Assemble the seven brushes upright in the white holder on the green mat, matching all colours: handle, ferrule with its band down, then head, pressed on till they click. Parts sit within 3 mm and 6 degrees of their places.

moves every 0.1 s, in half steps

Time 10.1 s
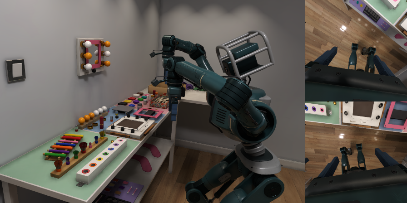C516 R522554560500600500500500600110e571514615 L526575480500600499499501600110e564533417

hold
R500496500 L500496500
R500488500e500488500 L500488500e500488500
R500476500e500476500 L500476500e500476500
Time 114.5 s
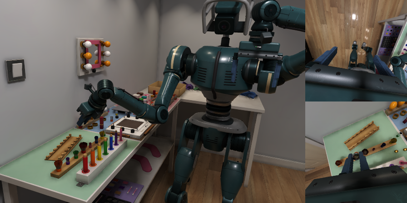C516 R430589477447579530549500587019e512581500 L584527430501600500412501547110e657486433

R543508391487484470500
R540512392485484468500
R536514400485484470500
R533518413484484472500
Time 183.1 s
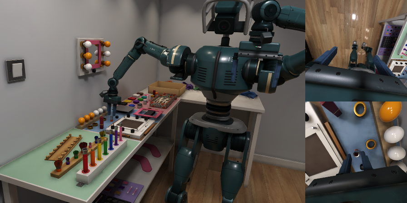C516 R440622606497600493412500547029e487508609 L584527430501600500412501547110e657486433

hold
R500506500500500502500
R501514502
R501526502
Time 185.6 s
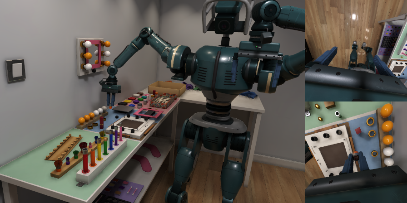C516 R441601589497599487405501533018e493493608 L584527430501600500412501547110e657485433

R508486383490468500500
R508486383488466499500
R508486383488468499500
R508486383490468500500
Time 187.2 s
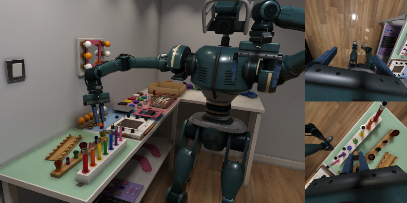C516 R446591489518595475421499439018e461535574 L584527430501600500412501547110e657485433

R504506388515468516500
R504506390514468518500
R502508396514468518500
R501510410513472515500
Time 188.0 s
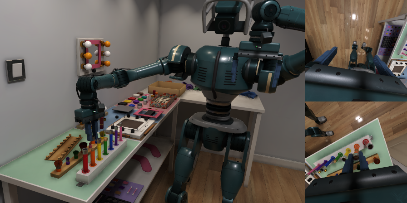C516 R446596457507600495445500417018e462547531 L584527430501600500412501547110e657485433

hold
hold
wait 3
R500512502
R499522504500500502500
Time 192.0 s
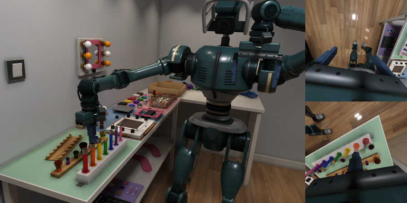C516 R446599458504600497445500417000e463548532 L584527430501600500412501547110e657485433

R500518500
R500530500
R500538500
R502542500
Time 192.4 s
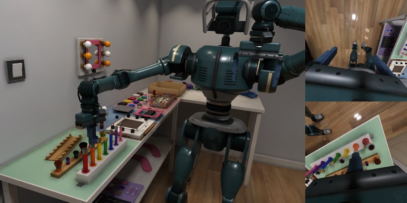C516 R445600458504600496444498417000e463549532 L584527430501600500412501547110e657485433

hold
hold
hold
R501524502
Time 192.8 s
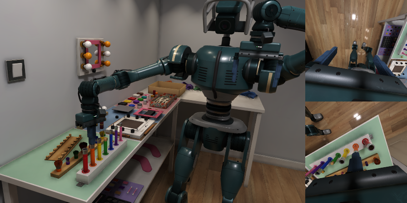C516 R445600457503600495444498417000e463549531 L585527430500600500412501547110e657485433

R502506507503500497527
R500492527501504496500
R499482555497510495500
R496484583494516492500
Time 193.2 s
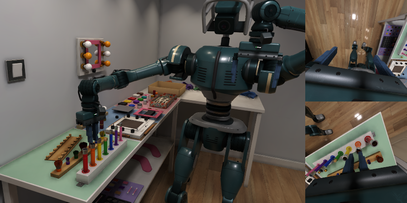C516 R445599463505600496442500419020e461549538 L584527430501600500412501547110e657486433

R497498600490520489500
R495510608491522487500
R494512610493522488500
R495512608492520490500
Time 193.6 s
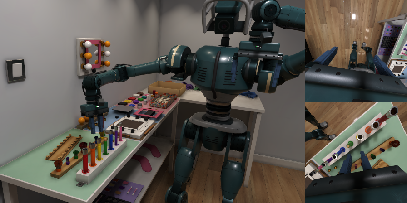C516 R445599485511599488430499429027e460544563 L584527430501600500412501547110e657485433

R495512608494520490500
R492512611499522496500
R489514613504524501500
R487514612507522504500
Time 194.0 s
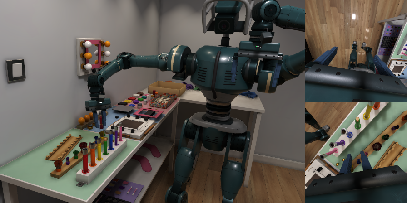C516 R444601505512598484421500438027e464527583 L584527430501600500412501547110e657485433

R487514612507522504500e529418550
R487516612507522504500e531424540
R487516612507522504500e531432532
R488522610510522502500e527444523
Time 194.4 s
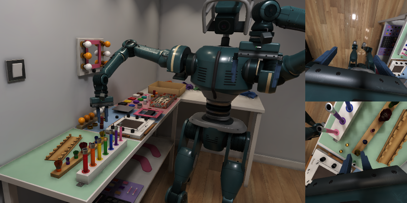C516 R441605531506599488411500453027e470511592 L584527430501600500412501547110e657486433

R487530604507522504500e522462518
R489556580505516503500
R494574550504508501500
R499572520
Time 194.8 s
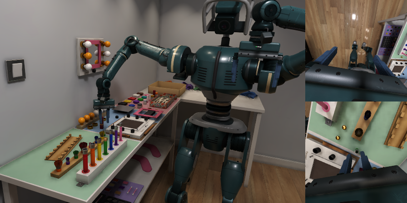C516 R439615548503600491407500464027e472508593 L584527430501600500412501547110e657486433

R499552506
R500528500
hold
hold
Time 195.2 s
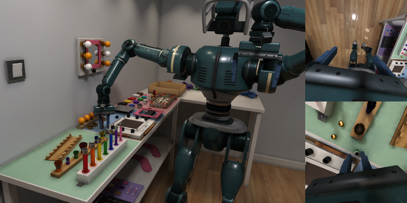C516 R439622549503600492407500464027e470512592 L584527430501600500412501547110e657485433

hold
hold
R498512500
R496524499
R498530500
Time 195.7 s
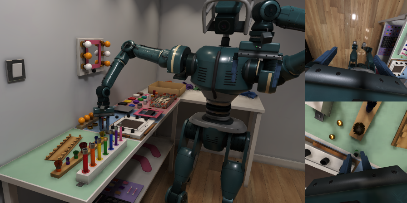C516 R439625548503600492407500464027e469514591 L584527430501600500412501547110e657486433

R500528500
R500520500
R500512498
hold
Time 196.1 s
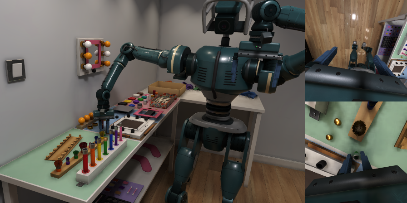C516 R439629548503600492407500464027e468517590 L584527430501600500412501547110e657486433

hold
hold
R500498502500500502473
hold
R500500500
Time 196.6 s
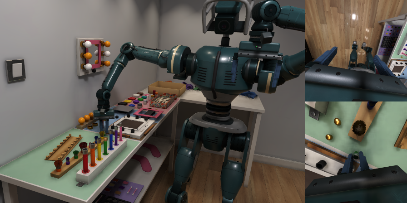C516 R439629548503600492407499464019e468517590 L584527430501600500412501547110e657486433

hold
hold
hold
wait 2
R500484500
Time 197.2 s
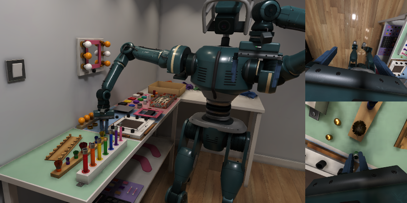C516 R439629548503600492407499464016e468517590 L584527430501600500412501547110e657486433

R500464500
R498434500
R500416498
R502404490
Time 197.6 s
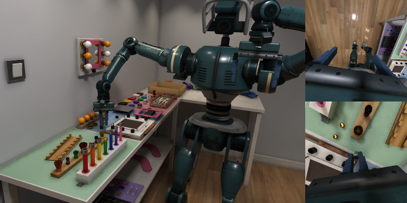C516 R439614548502600492407499464016e471509593 L584527430501600500412501547110e657486433

R506406475499496498500
R512426443495486495500
R518452416493474494500
R524472399491470494500
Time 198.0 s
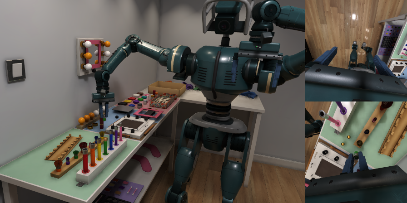C516 R442601535506599489412500453016e474505594 L584527430501600500412501547110e657486433

R523478396489470493500
R524480393489470493500
R526482393489470493500
R526484393491470496500
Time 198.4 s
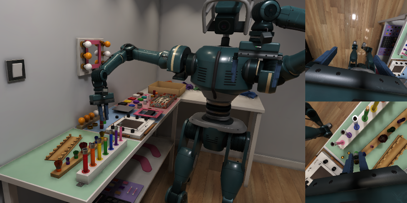C516 R446597515513598485422501437016e467518588 L584527430501600500412501547110e657485433

R525484397494470499500
R524486399501472504500
R525490403508476510500
R524496407511476515500
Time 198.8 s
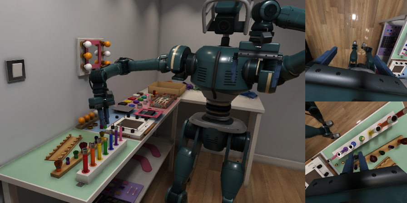C516 R451594494514598488436500423016e461537573 L584527430501600500412501547110e657485433

R522500419512478517500e491556401
R516508444507484512500
R510514467503492505500
R503514486
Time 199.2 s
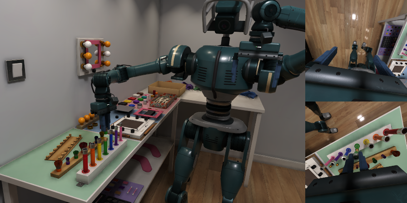C516 R454596481507600495446500416016e460546558 L584527430501600500412501547110e657485433

hold
hold
hold
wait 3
R500512500
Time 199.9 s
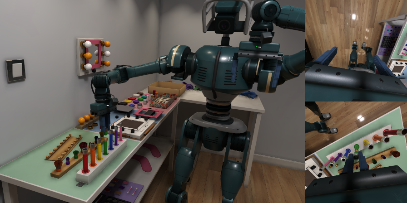C516 R454597481507600495446500416016e460546558 L584527430501600500412501547110e657485433

R498522500502500500500
R498524500
R500520500
R500518500
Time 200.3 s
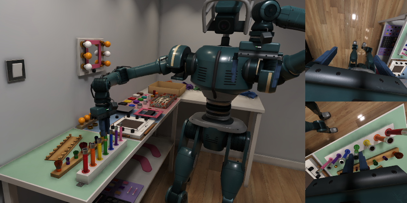C516 R454601481507600496446501416016e460548557 L584527430501600500412501547110e657485433

R500516500
R500514500
R500514500
R500510500
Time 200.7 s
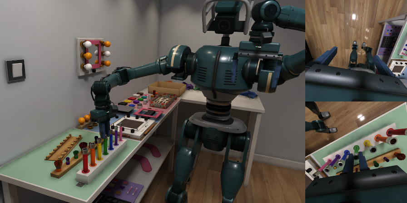C516 R454604481507600496446500416016e461549557 L584527430501600500412501547110e657485433

hold
hold
R500500500
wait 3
R498502500500500500510
R498502500500500500508
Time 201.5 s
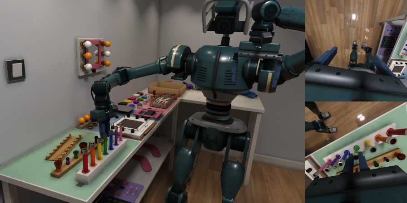C516 R454604481507600496446500416020e461549557 L584527430501600500412501547110e657485433

hold
hold
R500498500
R502484500
R502468500
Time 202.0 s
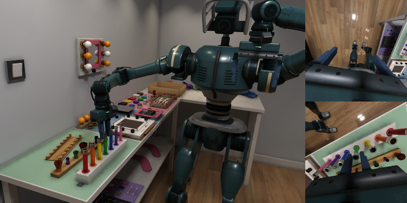C516 R454603481507600496446501416024e461549557 L584527430501600500412501547110e657485433

R500470502501500502500
R500482502502500507500
hold
R500498500501500502500
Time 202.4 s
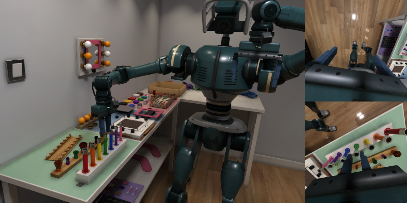C516 R454599481504600497446500416024e460547557 L584527430501600500412501547110e657485433

hold
R500500500500500500476
hold
hold
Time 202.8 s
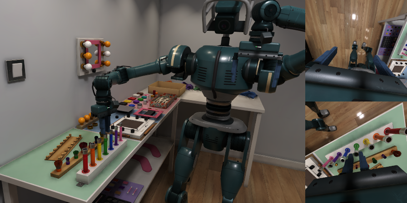C516 R454599481504600497446500416014e460547557 L584527430501600500412501547110e657485433

hold
hold
hold
R500504500
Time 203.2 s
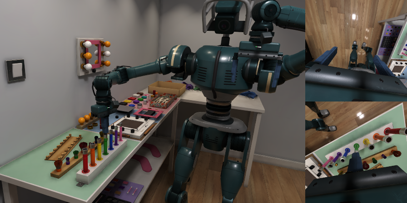C516 R454599481504600497446500416000e460547557 L584527430501600500412501547110e657485433

R500514500
R500524500
R500530500
R502536500
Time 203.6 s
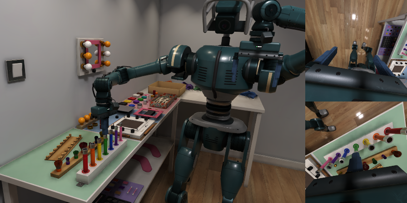C516 R454600481503600496446499416000e460548557 L584527430501600500412501547110e657485433

R502536500
hold
hold
hold
R503520503
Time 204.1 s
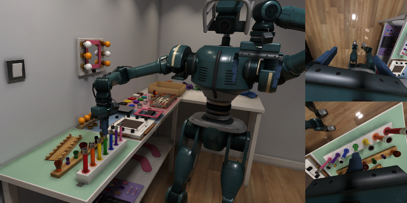C516 R454600481503600496446498416000e461548557 L585527430501600500412501547110e657485433

R501506504503500497540
R486496507501504496540
R466490512498512493540
R444500519494520492539
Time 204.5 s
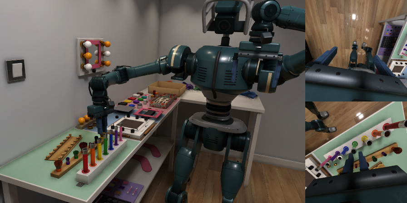C516 R449599483506600496441500419021e460547558 L584527430501600500412501547110e657485433

R430516526492524490500
R421530528492528490500
R420532526490530491500
R431536522491526494500
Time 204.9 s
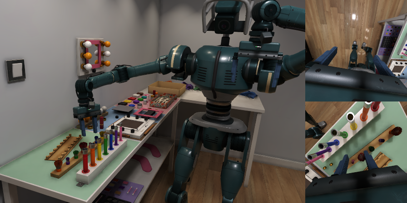C516 R433605489511599488426500433047e461546562 L584527430501600500412501547110e657485433

R444540519493522494500
R465542510
R483538504
R496522501500500500500
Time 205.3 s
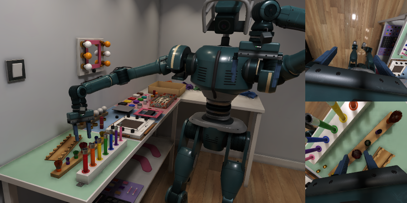C516 R427613491512598485422500438047e461549561 L584527430501600500412501547110e657485433

hold
R500500500
hold
hold
R500512500
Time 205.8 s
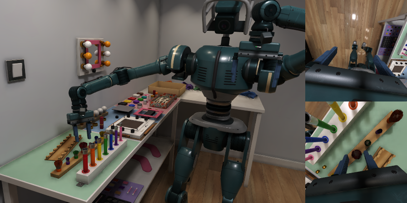C516 R427614491512598484421500438047e461549561 L584527430501600500412501547110e657485433

R500526502500502500500
R502548500
R500562500
R500558500
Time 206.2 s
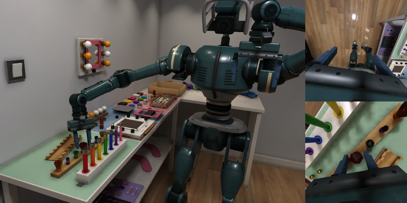C516 R427624491512598484421500439047e462553559 L584527430501600500412501547110e657485433

R500542500
R500522500
R500510500
R500504500
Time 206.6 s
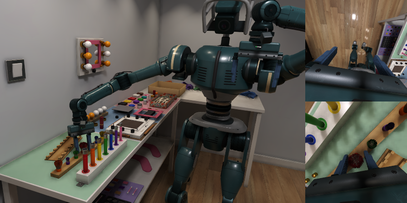C516 R427628491512598484421500439047e463555558 L584527430501600500412501547110e657485433

hold
R500500500500500500460
R500500500500500500460
R500500500500500500460
